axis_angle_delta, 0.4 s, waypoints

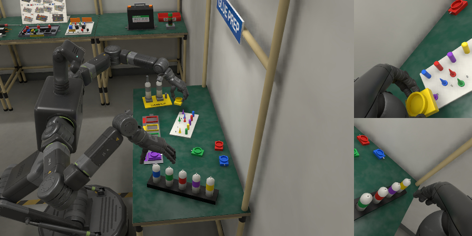R 450 -368 1022, 0 0 -100, 100 9 0, 96, tips 15 -12 123, 21 106 124, 4 106 125, -13 107 122, -28 104 102. L 617 299 853, 1 1 -100, -94 34 0, 34, tips 15 -21 124, 24 -70 125, 6 -71 125, -10 -41 57, -21 -41 52. Base. Camera 423 -1284 1898, 9 80 -60, 99 -11 0

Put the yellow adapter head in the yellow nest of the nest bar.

right position: 0.0 0.0 0.0; rotation: -0.95 -0.30 -0.07 0.1
left position: -8.8 -7.4 0.1; rotation: -0.01 0.01 -1.00 32.3; gripper: 2.0; thumb: 0.2 -1.6 -0.4; index: -0.1 0.9 -0.2; middle: 0.0 0.8 -0.3; ring: -0.1 -0.2 -0.1; little: 0.0 -0.1 -0.1
